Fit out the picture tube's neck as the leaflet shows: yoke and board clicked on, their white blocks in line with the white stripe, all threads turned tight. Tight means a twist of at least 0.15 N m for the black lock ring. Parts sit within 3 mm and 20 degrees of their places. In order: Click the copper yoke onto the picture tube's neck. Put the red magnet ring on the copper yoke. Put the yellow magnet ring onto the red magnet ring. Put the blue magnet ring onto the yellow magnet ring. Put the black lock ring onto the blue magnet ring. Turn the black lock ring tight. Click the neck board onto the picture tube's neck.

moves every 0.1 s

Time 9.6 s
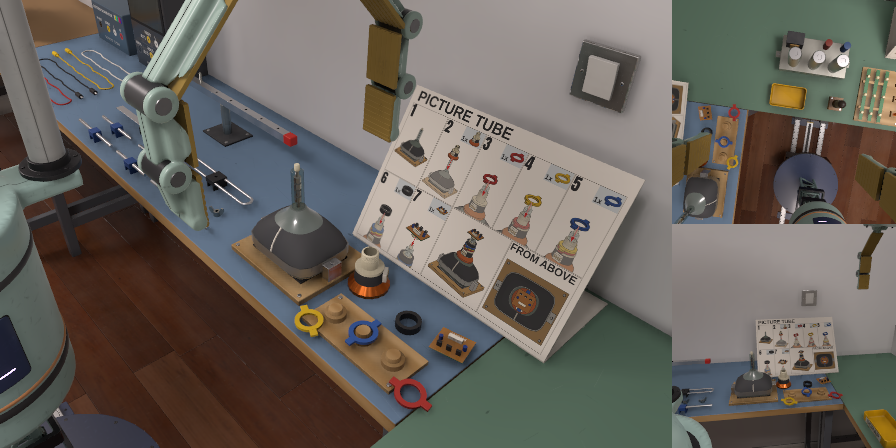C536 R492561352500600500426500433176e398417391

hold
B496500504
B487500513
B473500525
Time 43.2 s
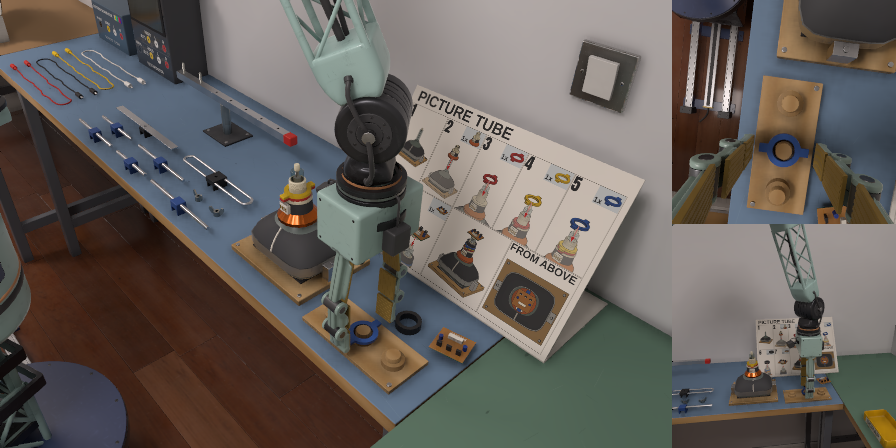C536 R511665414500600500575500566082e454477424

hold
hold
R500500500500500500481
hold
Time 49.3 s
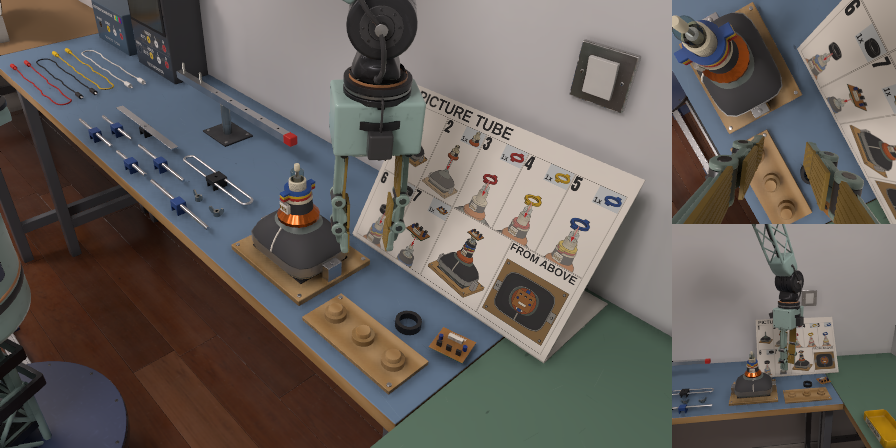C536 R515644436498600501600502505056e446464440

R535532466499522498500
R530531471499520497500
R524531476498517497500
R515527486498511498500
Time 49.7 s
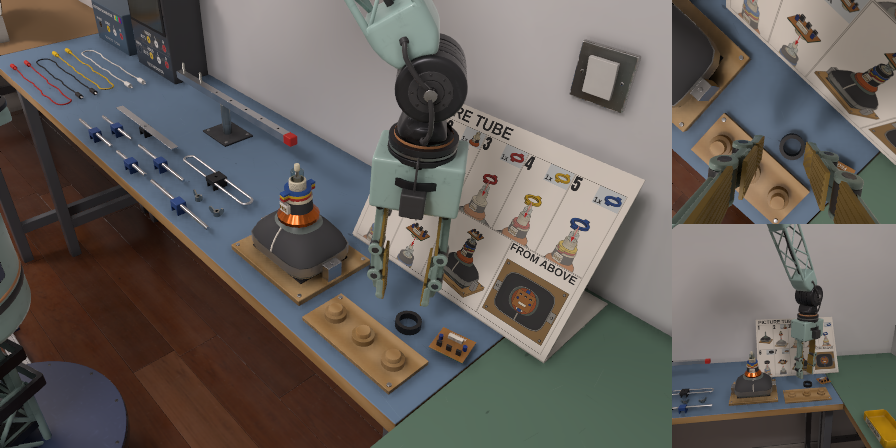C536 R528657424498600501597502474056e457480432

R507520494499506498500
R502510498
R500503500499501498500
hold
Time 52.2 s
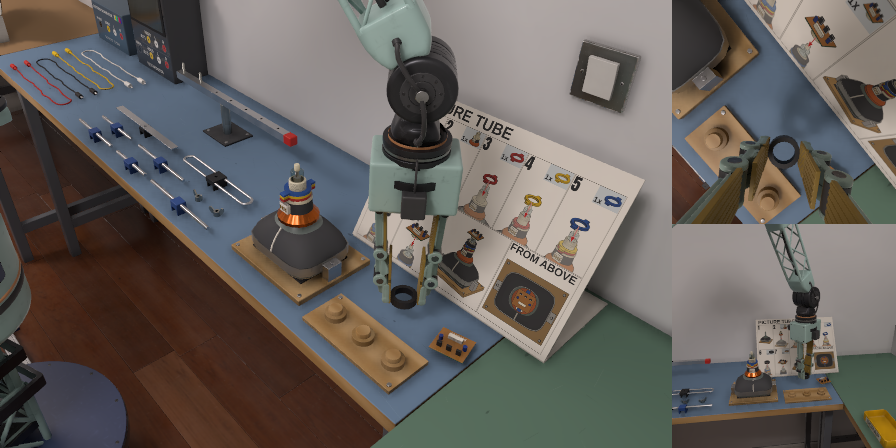C536 R526654426502600500600498497040e454475434

R468456530500464501500
R466460531500464502500
R465460532500464503500
R466461532501465503500
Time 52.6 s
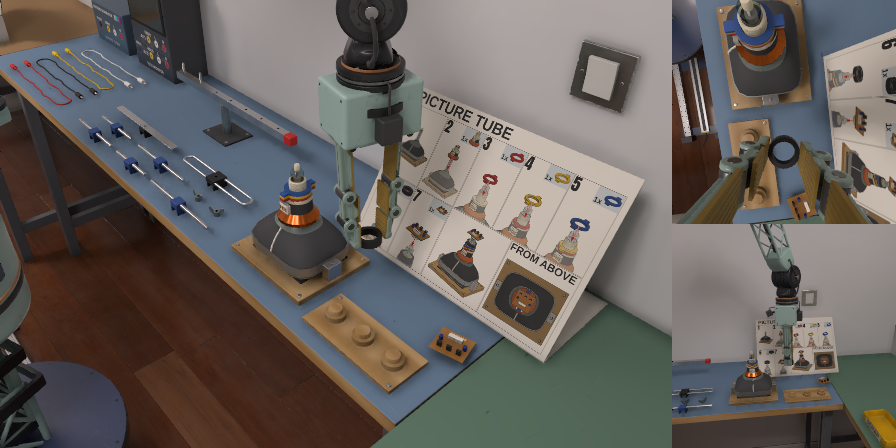C536 R511635439503600499586498551040e438456444

R466461532501465503500
R465461533501464503500
R464465534501464502500
R464475534500466502500
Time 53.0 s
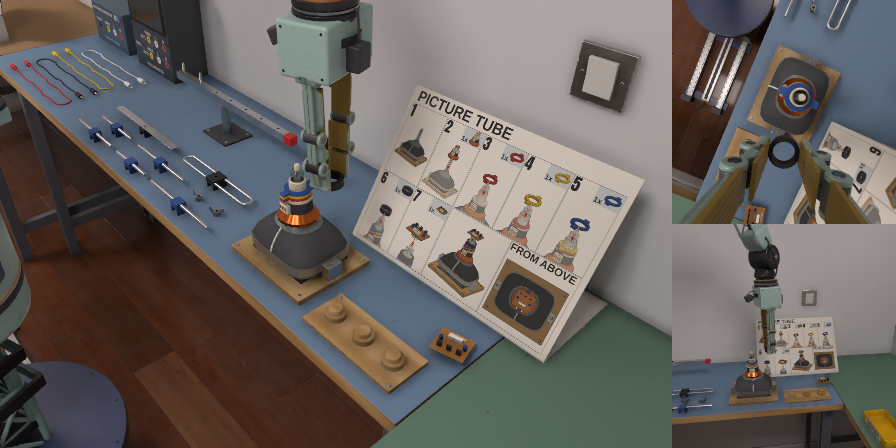C536 R496619454503600500547499588040e420442452

R465485532500469502500
R475498524501477503500
R485505514501486503500
R494506506502494502500
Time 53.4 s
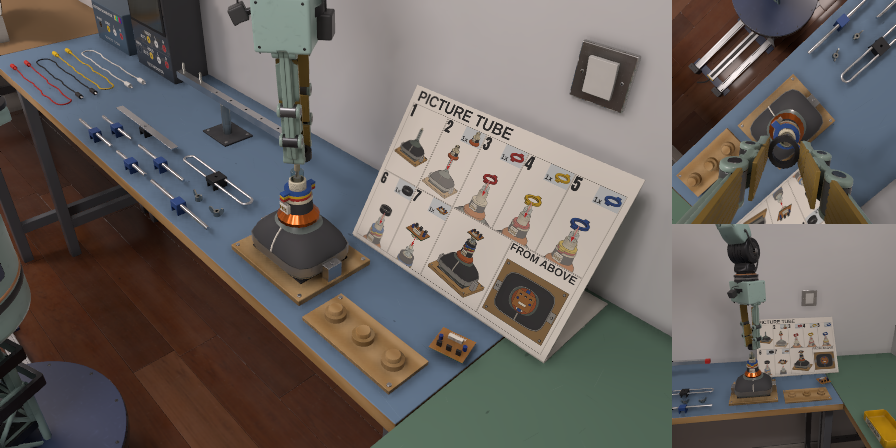C536 R484616464502600499514500599040e413437458

hold
R500500500
hold
hold
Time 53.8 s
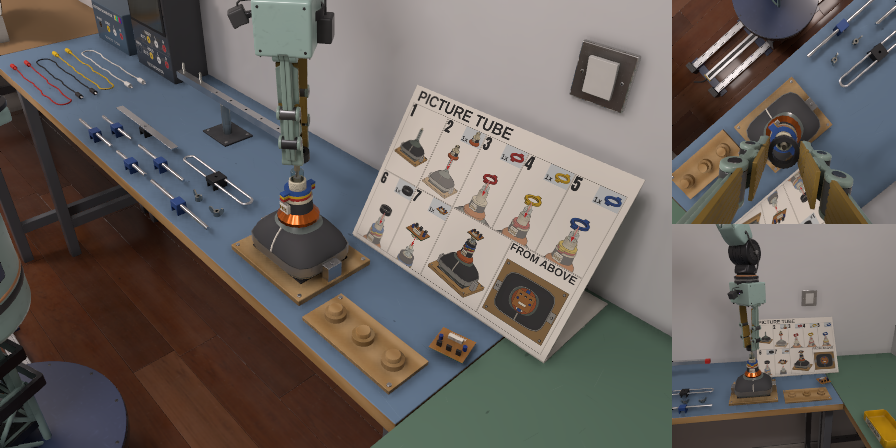C536 R484617464501600501513499599040e413437457

hold
R500506500
R500512500
R501518501
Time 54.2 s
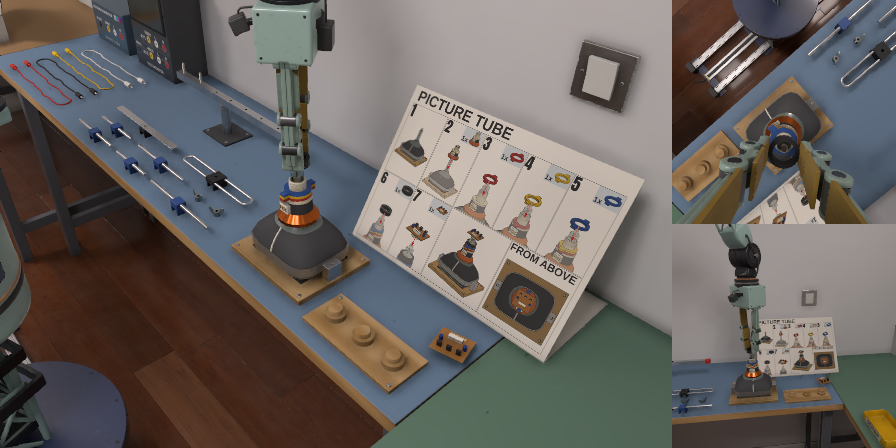C536 R484620465500600501513499599040e415438457

R500520500
R500519500
R499514500
R500511500
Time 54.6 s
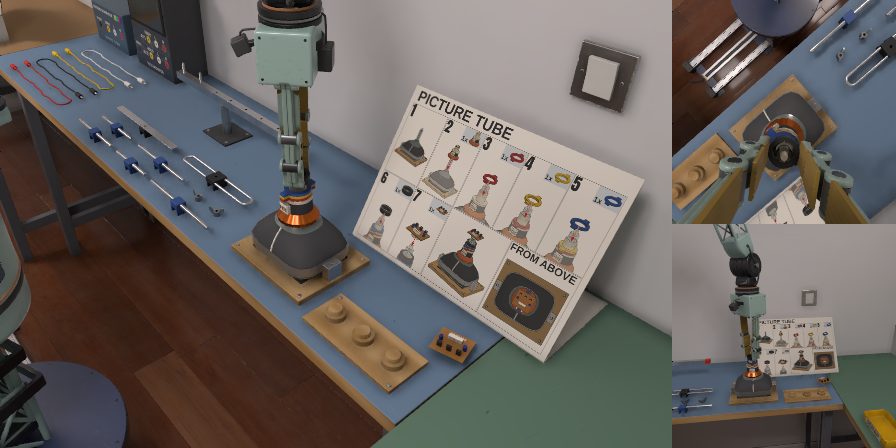C536 R484628465501600501513499599040e421442458

R500509500
R500505500
R500503500500502500500
R500503500500516501500
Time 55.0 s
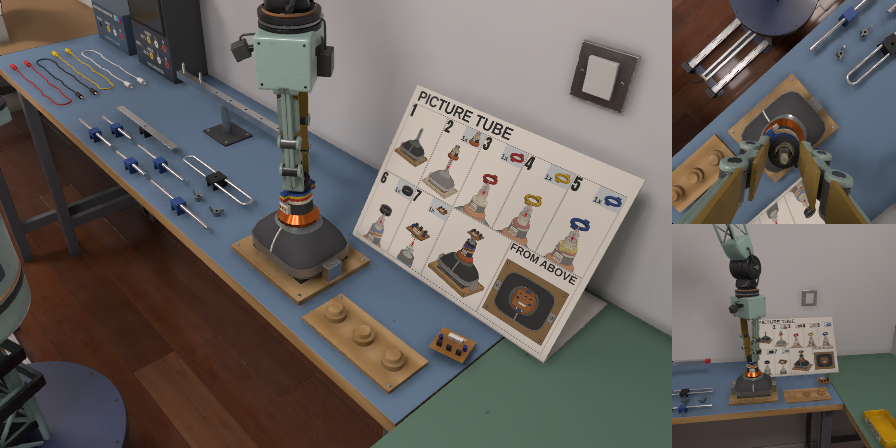C536 R484629465501600501517499599040e422443458

R500503500500532501500
R500503500500538500500
R500502500500539500500
R500502500500540501500
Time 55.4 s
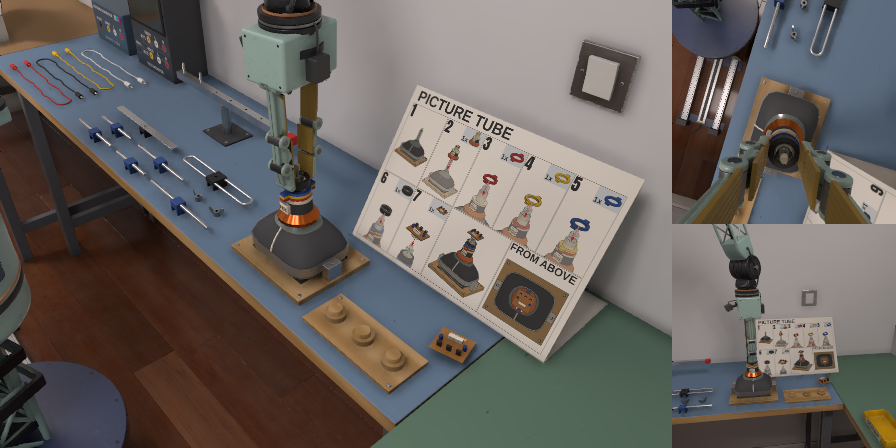C536 R484629465501600500568499573040e422443458

R501502500500539501500
R500502500500539500500
R500502500499540500500
R500502500500540500500
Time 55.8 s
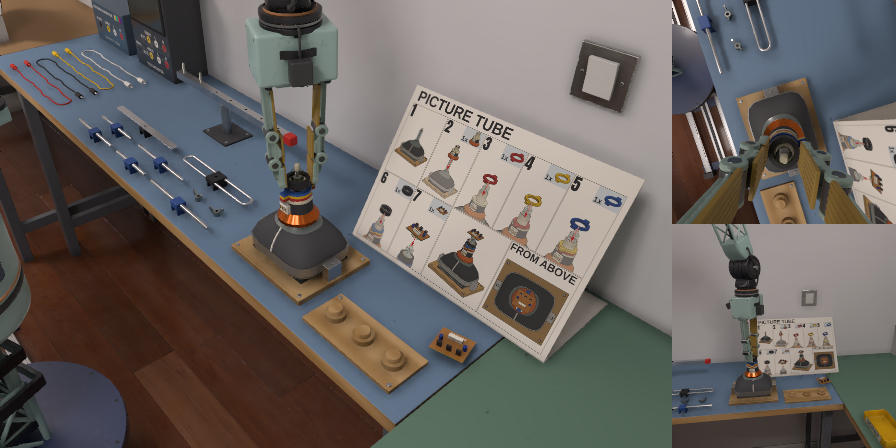C536 R484629465501600500598499522040e422444459

R500502500500539500500
R500502500500539501500
R500502500500539500500
R500502500500539500500
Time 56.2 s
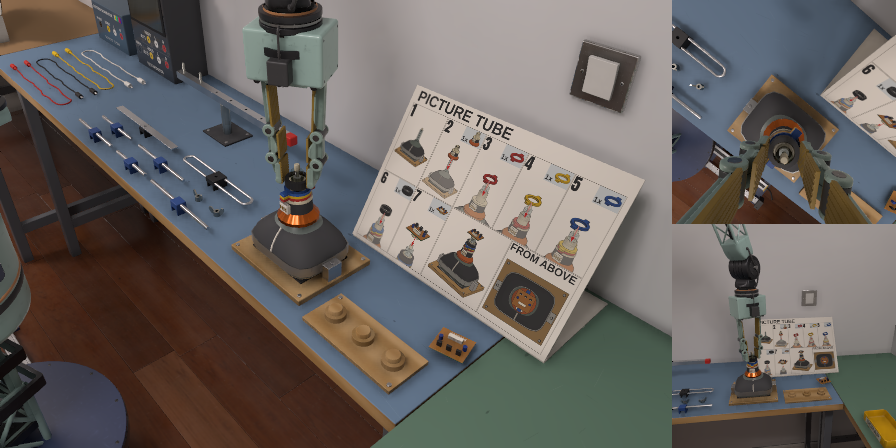C536 R484629465501600500593499463040e422444459

R500502500500540501500
R500502499500541500500
R500502499501541500500
R500502499501541500500
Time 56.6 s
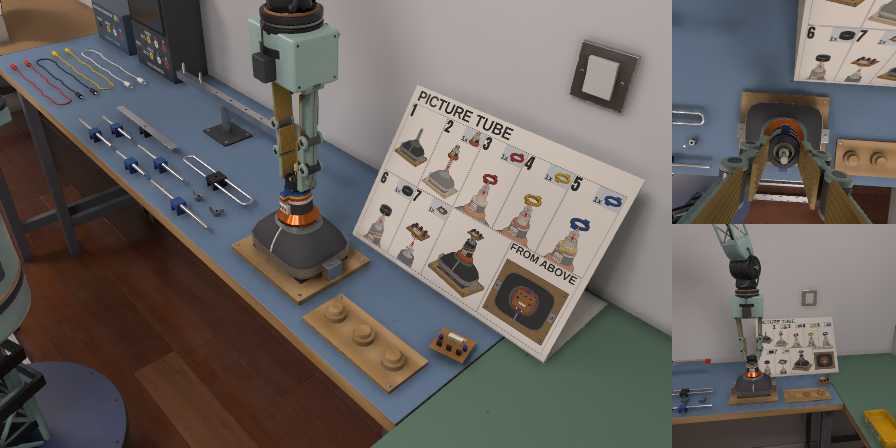C536 R485629465501600500554500416040e423444459

R500502500500541500500
R500502500500541500500
R500502500501542500500
R500502499501542500500
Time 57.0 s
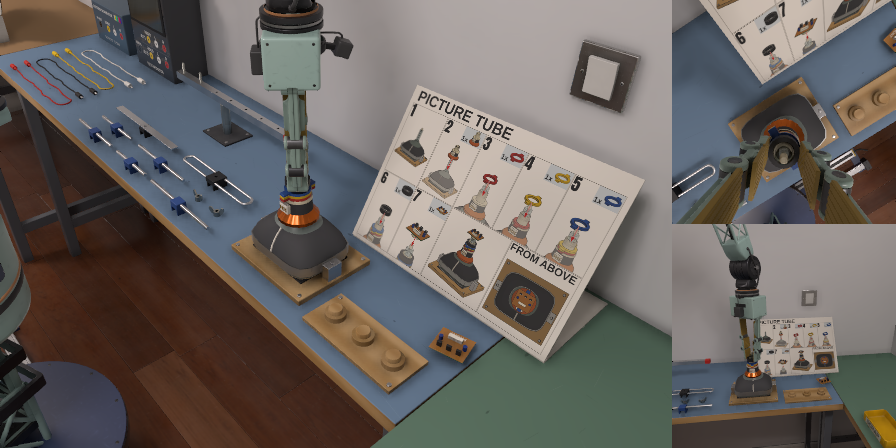C536 R485629465501600500494500400040e423444459

R500502499500541500500
R500502500501541500500
R500501500501541500500
R500501500501541500500
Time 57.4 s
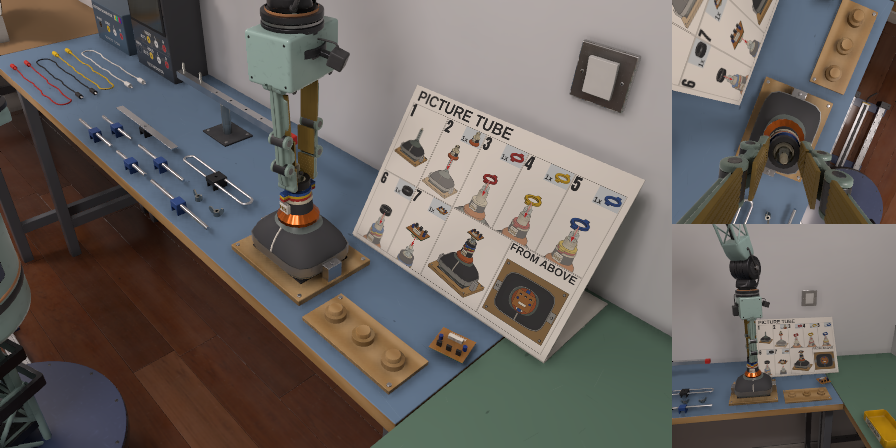C536 R485629464500600499437500422040e423444459

R500501500501542500500
R500501500501541500500
R500501500501540499500
R500501500500540499500
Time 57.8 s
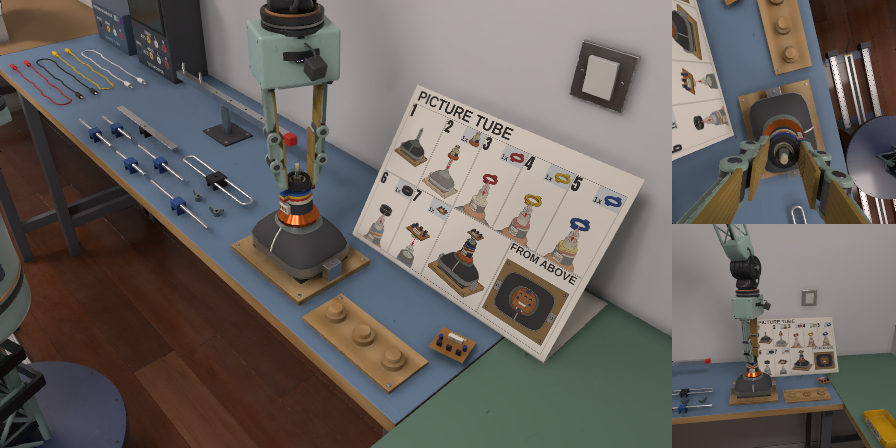C536 R484629464500600499404500474040e423444459

R500501500500540499500
R500501500501539499500
R500501500501540499500
R500501500500540499500
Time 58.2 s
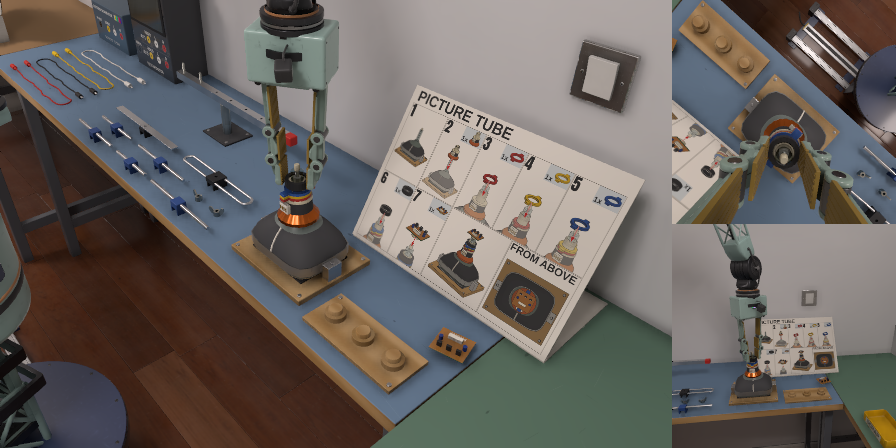C536 R484629464500600500406500533040e423444458

R500501500500540499500
R500501500500539499500
R500501500500539499500
R500501500500540500500
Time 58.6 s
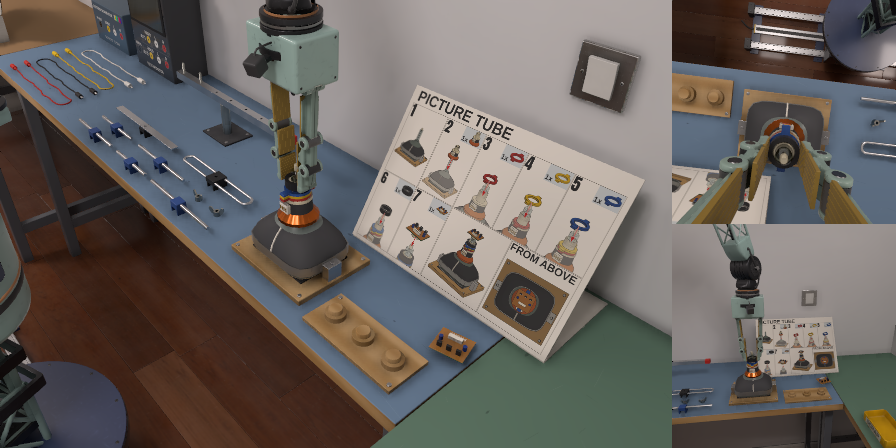C536 R484629464500600500441500581040e423444458

R500501500500540500500
R500501500499530499510
R500501500499514500508
R500501500500504500500
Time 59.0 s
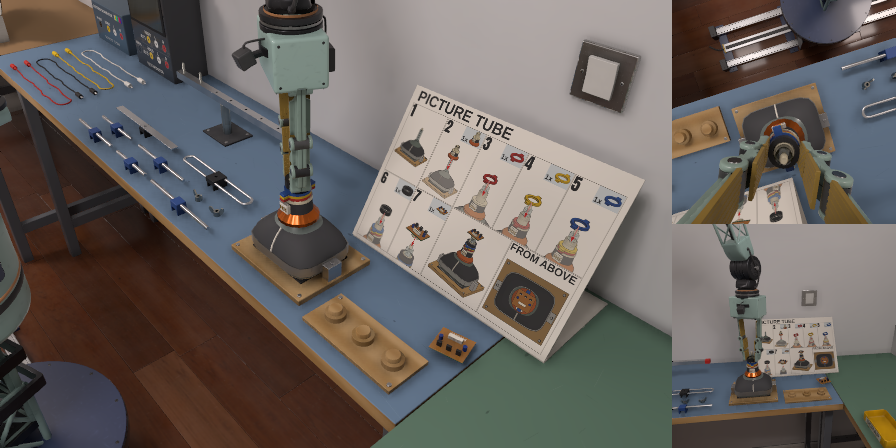C536 R484629464500600500473500596044e423444458

hold
hold
hold
hold
hold
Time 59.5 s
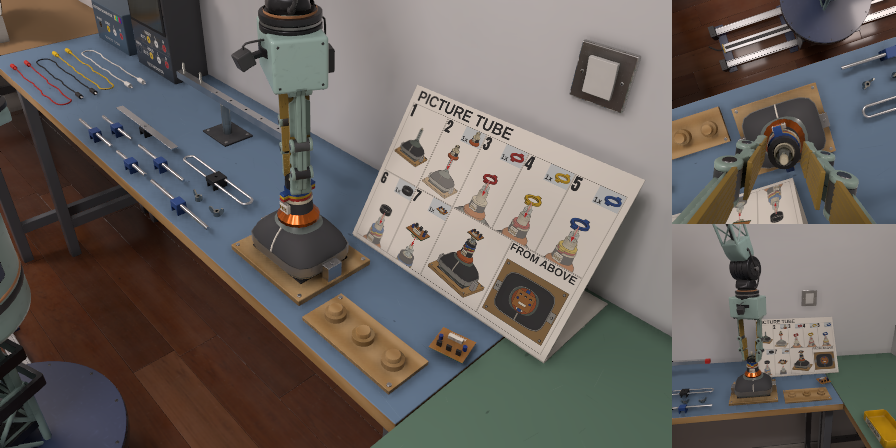C536 R484630464500600500473500596048e423444458

R501500500500483500500
R500500500500467500500
R500500500500461500500
R500499500500461500500
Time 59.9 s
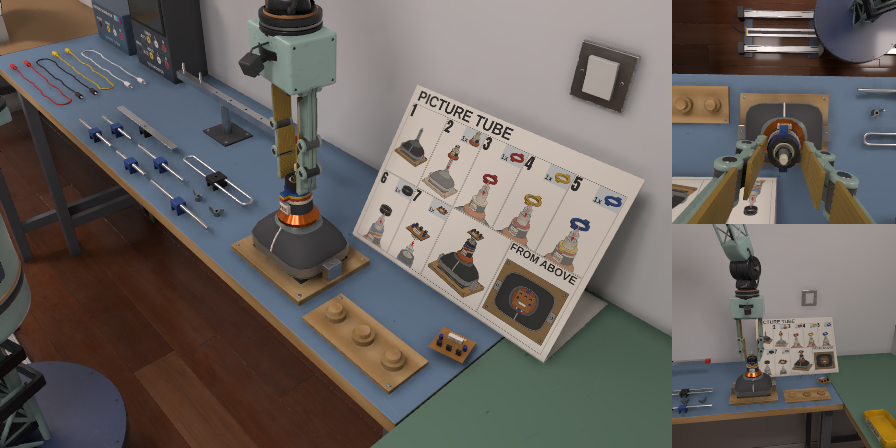C536 R484630464500600500437500578048e423444458

R501500500500461500500
R500500500500461500500
R500500500500461500500
R500500500499461500500
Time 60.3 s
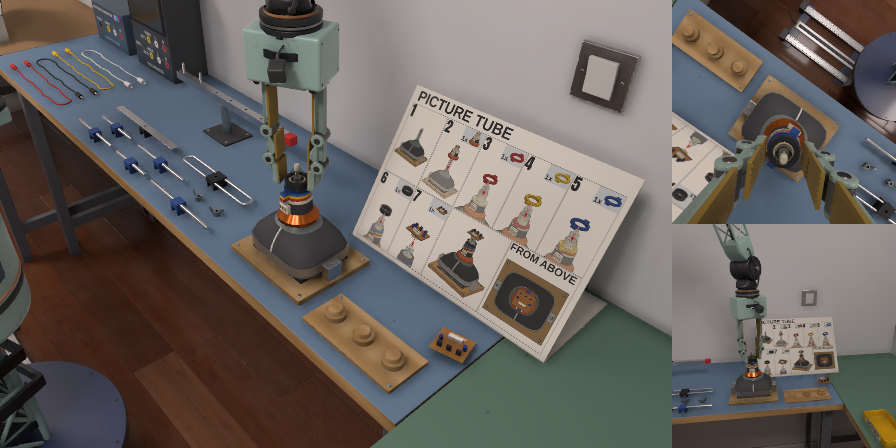C536 R484629465500600500404500528048e423444458

R501500500499462500500
R500500501500462500500
R500500500500461500500
R500500500500461500500
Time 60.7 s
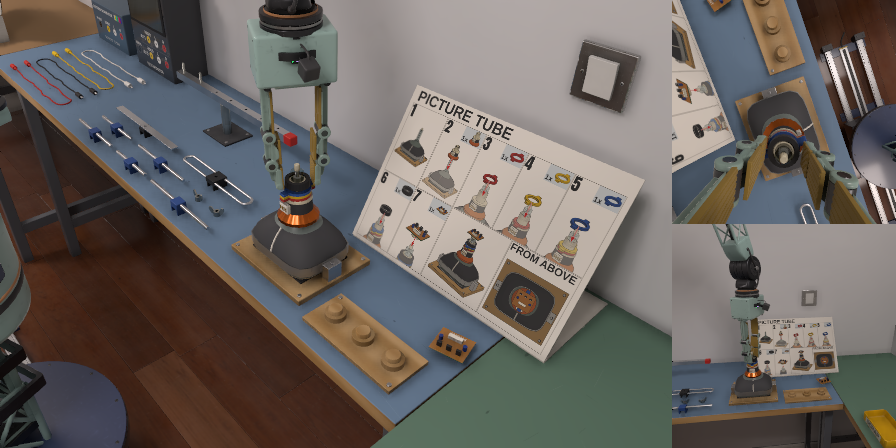C536 R484629465500600500405500469048e423444459

R500500500500461500500
R500500500500461500500
R500500500500461500500
R500500500500461500500
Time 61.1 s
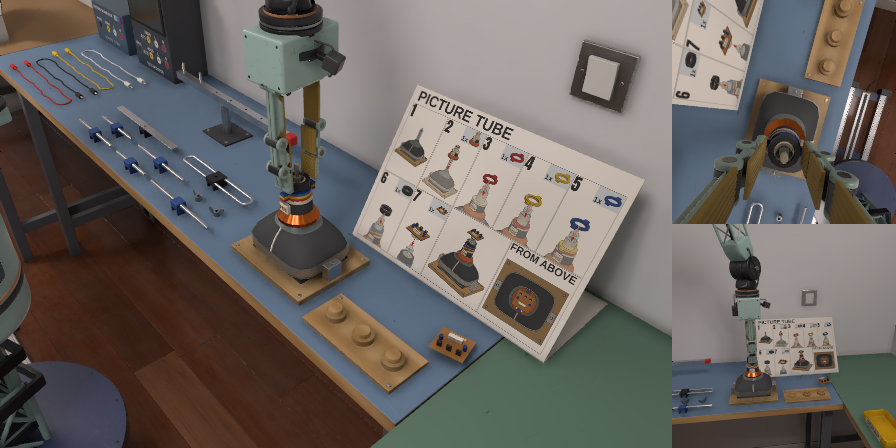C536 R484629465501600500439500420048e423444459

R500500500500462500500
R500500500499462500500
R500500500499461500500
R500500500500461500500
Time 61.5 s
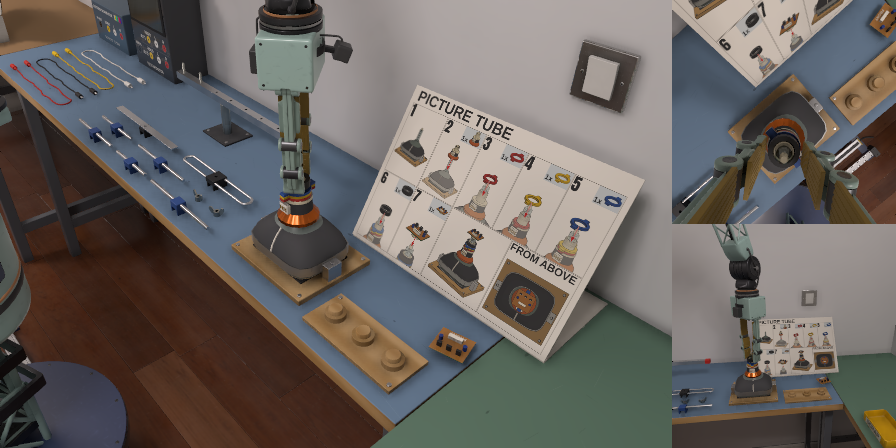C536 R484629465501600500495500400048e423444459

R500500500500461500500
R500500500500461500500
R500500500500462500500
R500500500500462500500
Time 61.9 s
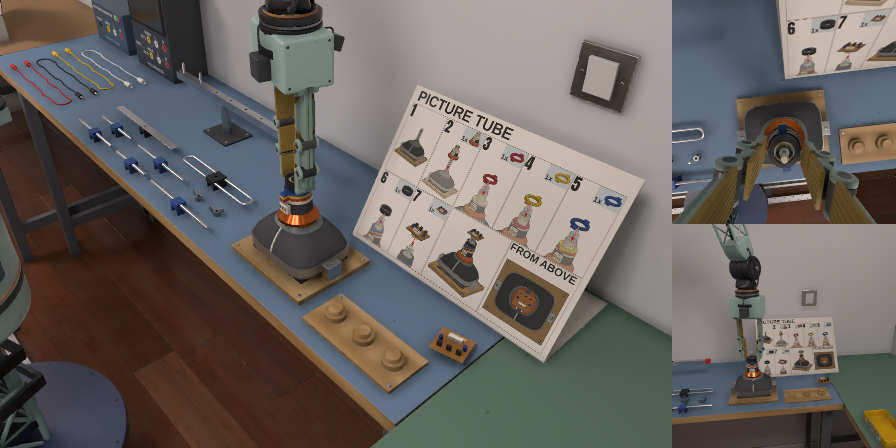C536 R484629465501600500552500415048e423444458

R500500500499461500500
R500500500499461500500
R500500500500461500500
R500500500500461500500
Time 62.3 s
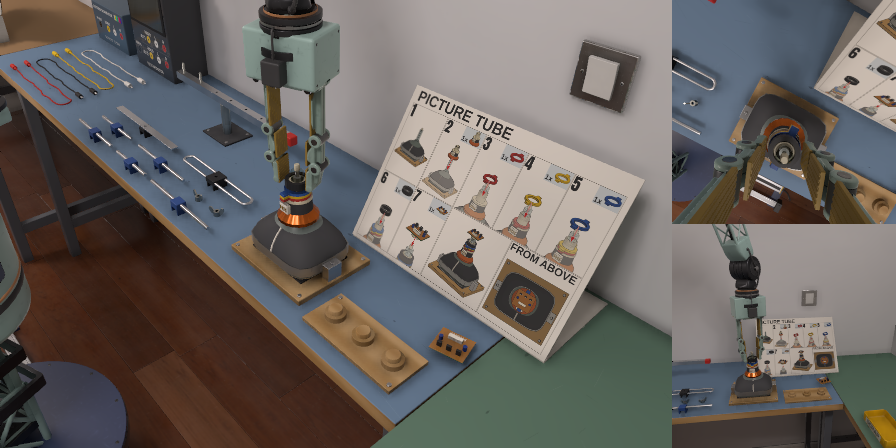C536 R484629465501600500591499459048e423444459

R500500500500461500500
R500500500500461500500
R500500500500462500500
R500500500499462500500
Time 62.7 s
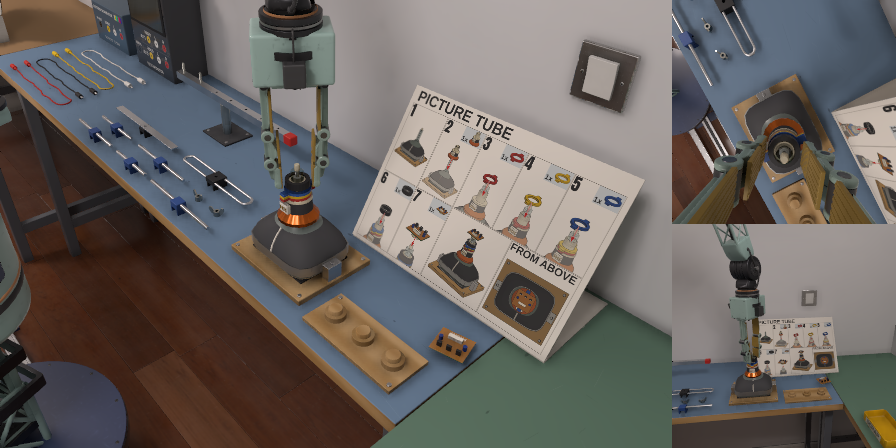C536 R484629465500600500598499518048e423444458

R500500500499461500500
R500500500500461500500
R500500500500461500500
R500500500500461500500
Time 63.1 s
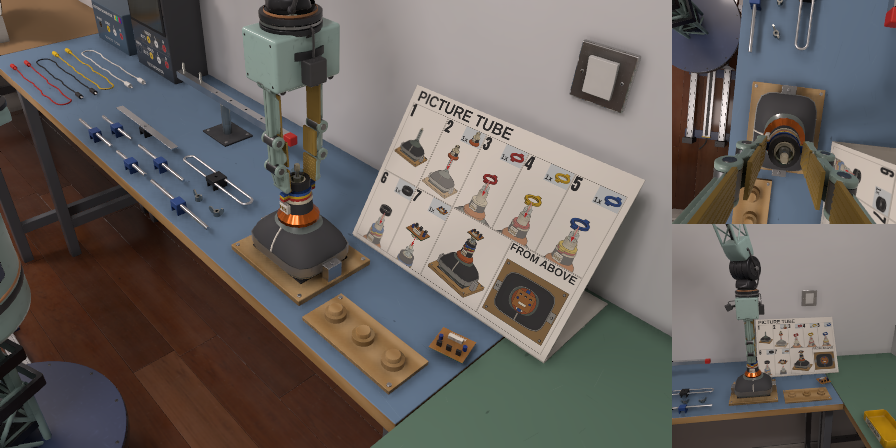C536 R484629465501600500571500571048e423444459

R500500500500461500500
R500500500500462500500
R500500500500463500500
R500500500500476500500
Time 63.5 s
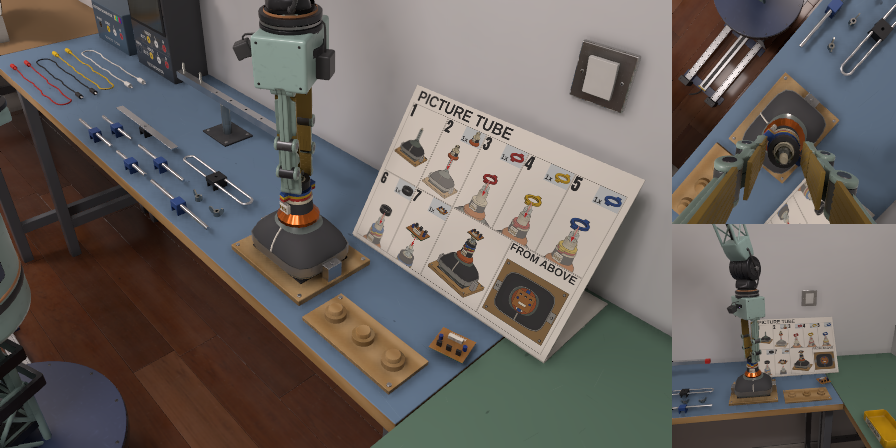C536 R484629465501600500519500598048e423444459

hold
hold
R500500500500500500482
hold
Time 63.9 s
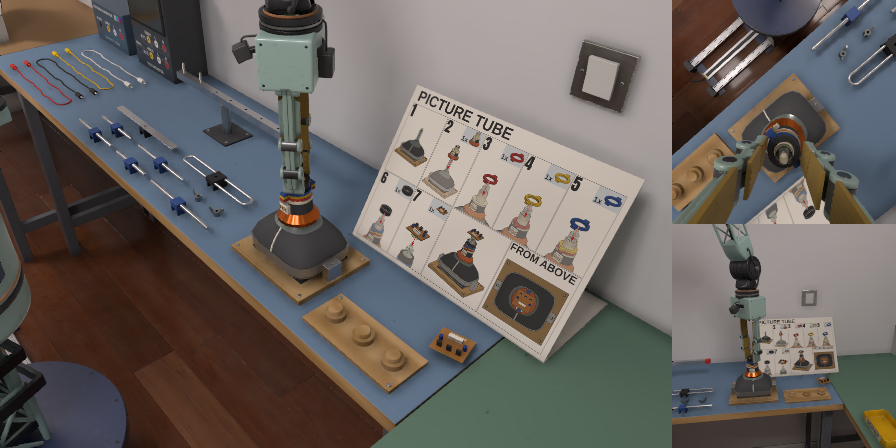C536 R484629465501600500512500599048e423444458

hold
hold
hold
hold
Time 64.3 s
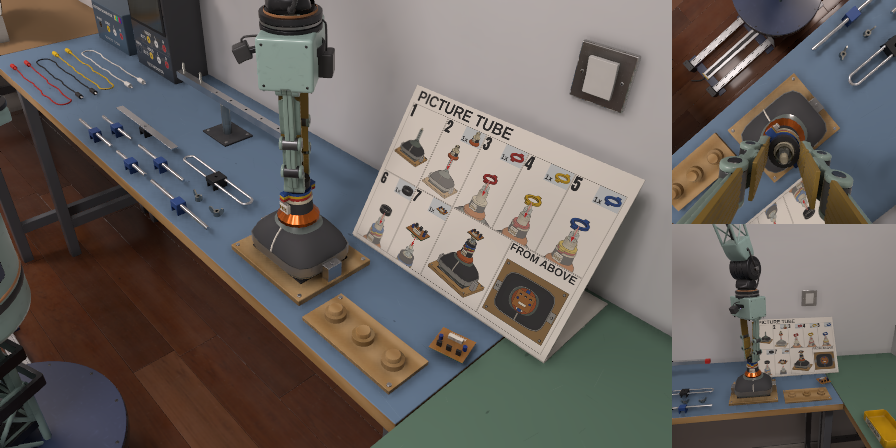C536 R484629465501600500512500599040e423444458

R500500500500502500500
R500500500500515500500
R500500500500531500500
R500500500500538500500
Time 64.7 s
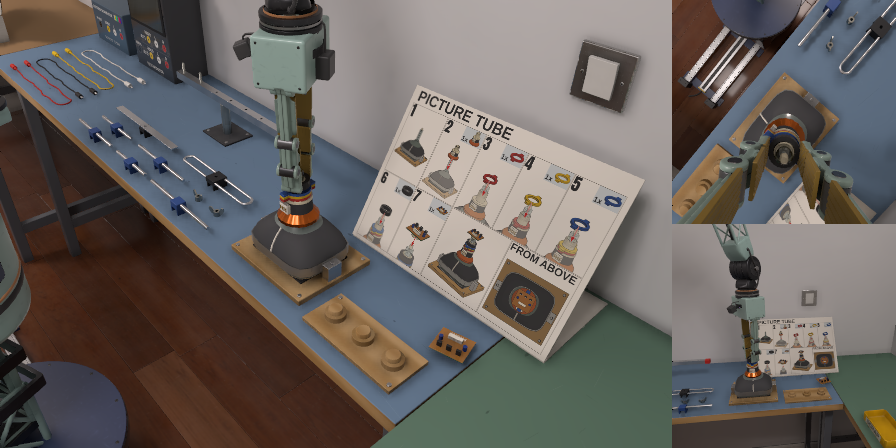C536 R484629465501600500535500594040e423444459

R500500500500539500500
R500500500500539500500
R500500500500539500500
R500500500500539500500
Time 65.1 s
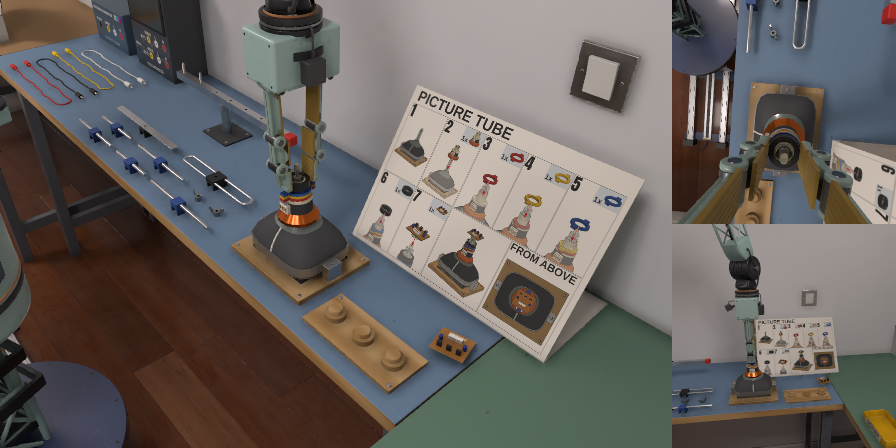C536 R484630465501600500582500557040e423444459

R500500500500538500500
R500500500500538500500
R500500500501539500500
R500500500500539500500
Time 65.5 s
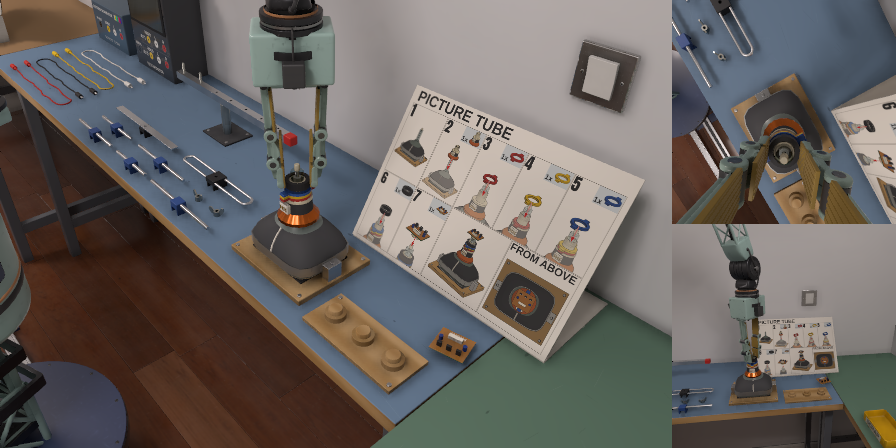C536 R484630465500600500600500501040e423444459

R500500499500539500500
R500500500500539500500
R500500500501539500500
R500500500500539500500
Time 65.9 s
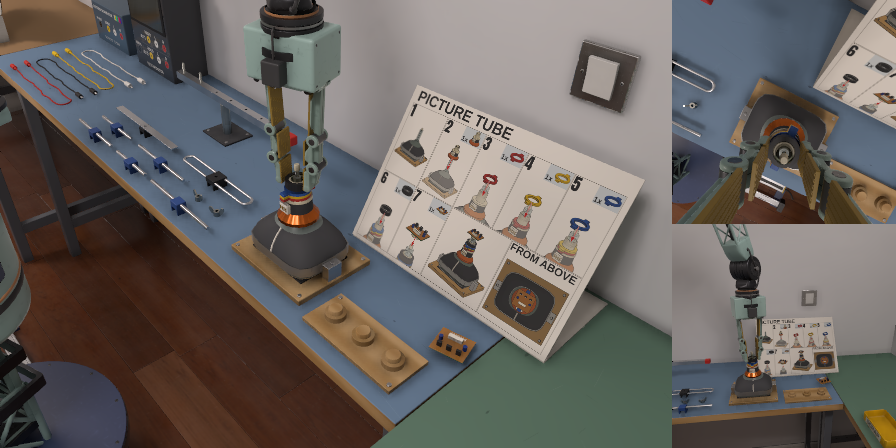C536 R484630465500600500583500444040e423444459

R500500499500539500500
R500500500500539500500
R500500500500538499500
R500500500500539500500
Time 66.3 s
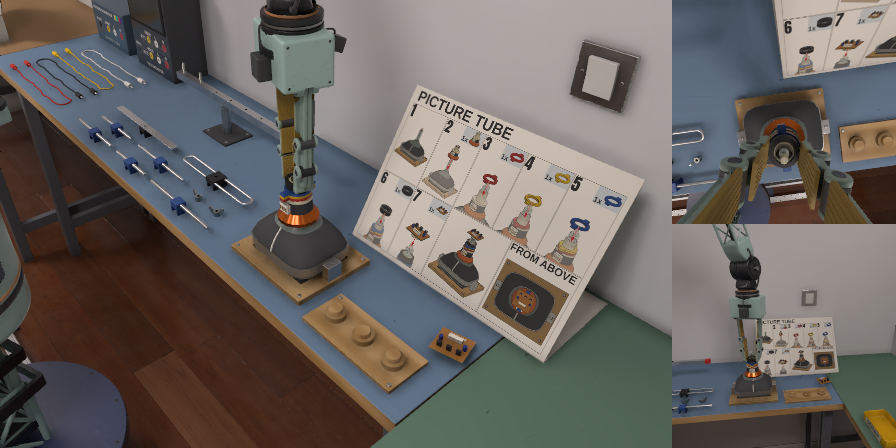C536 R484630465500600499537499407040e423444459

R500500500500539500500
R500500500500539499500
R500500500500539499500
R500500500500539500500
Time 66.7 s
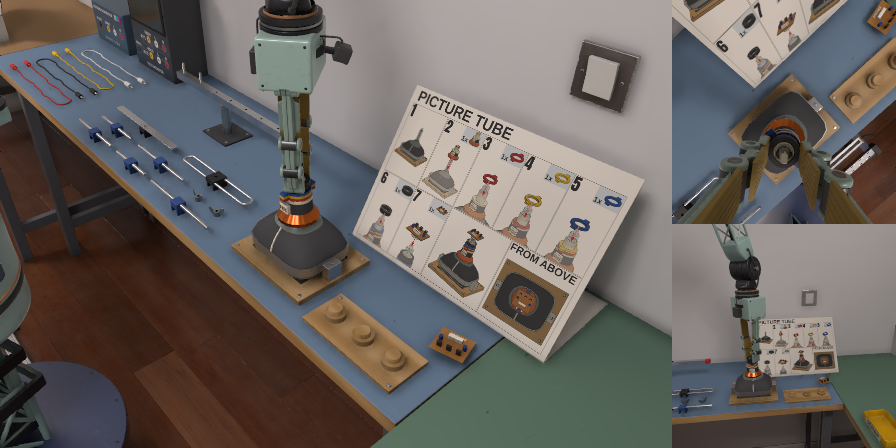C536 R484630465501600500477500403040e423444459

R500500500500538500500
R500500500501539500500
R500500500500539500500
R500500500500539500500
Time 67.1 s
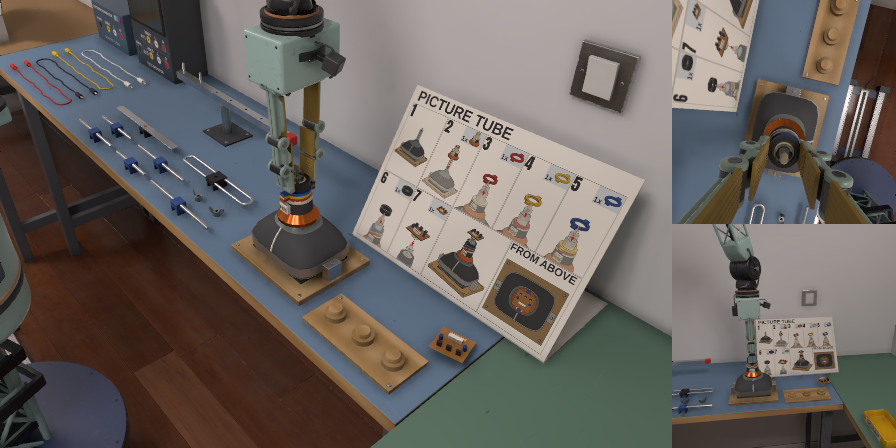C536 R484630465500600499426500433040e423444459

R500500500501539500500
R500500500501539500500
R500500500500539500500
R500500500500539499500
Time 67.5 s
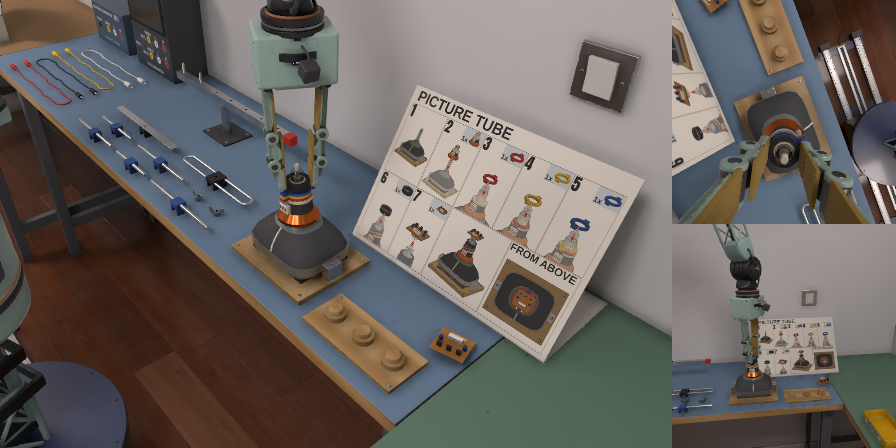C536 R484630465500600500401500486040e423444459

R500500500500539499500
R500500500500539500500
R500500500500539499500
R500500500500538499500
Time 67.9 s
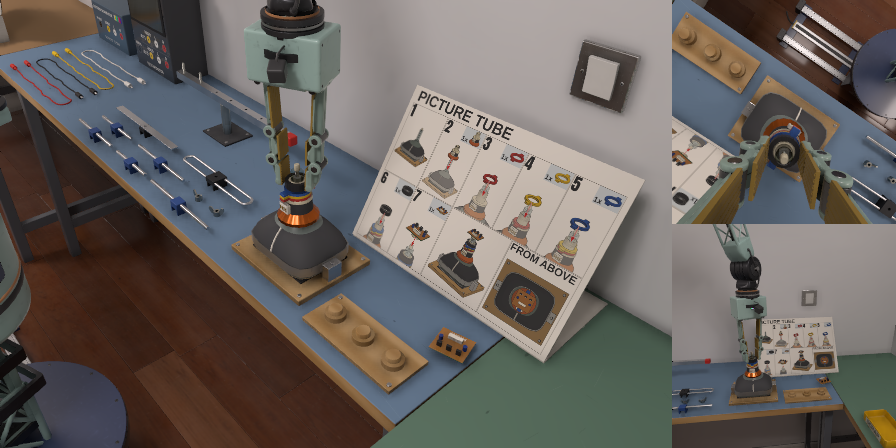C536 R484630465500600500411500545040e423444459

R500500500500538500500
R500500500500539499500
R500500500500539499500
R500500500500538500510
